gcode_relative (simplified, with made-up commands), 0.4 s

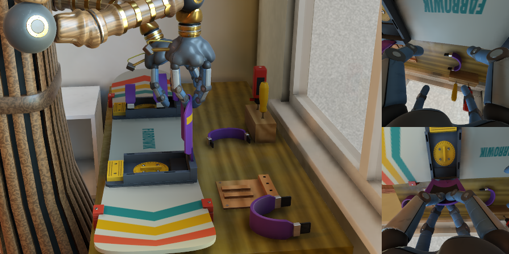R 366 -187 254, 0 0 -100, 74 68 0, 7, tips 0 -13 179, 15 0 177, -1 13 179, -15 1 179. L 362 81 189, 41 -23 -88, -63 63 -46, 144, tips 0 82 179, 82 0 179, 0 -81 179, -81 0 179. Base. Camera 233 -1559 743, 9 92 -38, 99 -10 -1

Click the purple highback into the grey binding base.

T1 G91 G1 X-0.3 Y0.3 Z-16.8 A0.0 B0.0 C0.0 S0.0
T1 M100 (thumb) -1.0 10.2 -10.7
T1 M100 (index) -14.1 -1.0 -14.1
T1 M100 (middle) -0.3 -12.6 -17.3
T1 M100 (ring) 13.5 0.1 -17.3
T2 G91 G1 X0.0 Y0.0 Z0.0 A0.0 B0.0 C0.0 S144.1
